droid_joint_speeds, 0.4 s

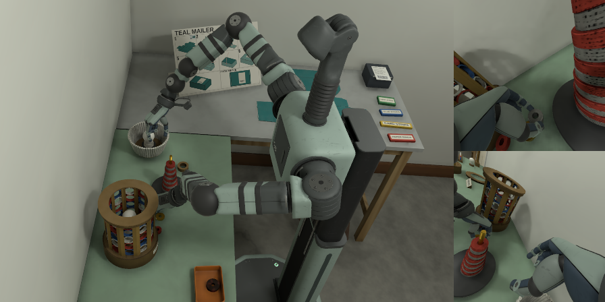R joints 131 60 15 105 9 -14 -69, 480 -295 201, -11 23 -97, 88 47 1, 31, tips 13 9 105, 12 69 105, 5 37 62, -8 34 55. L joints 77 -7 53 77 34 42 -2, 475 -110 31, 2 -31 -95, -100 -6 0, 13, tips 12 -22 104, 12 -57 105, 5 -37 54, -8 -34 49. Torso joints 826. Base. Camera 495 928 1368, -16 -69 -70, -99 11 11

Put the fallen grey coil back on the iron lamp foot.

[0.00, 0.00, 0.00, 0.00, 0.00, 0.00, 0.00, 0.61, 0.000, 0.000, 0.000, 0.000, 0.000, 0.000, 0.000, 0.000, 0.000, 0.000, 0.000, 0.000, 0.21, 0.11, 0.23, 0.41, 0.36, 0.10, 0.24, 1.00, 0.000, 0.000, 0.000, 0.000, 0.000, 0.000, 0.000, -0.003, -0.003, 0.000, -0.001, -0.003, 0.000, 0.000, 0.000, 0.000]
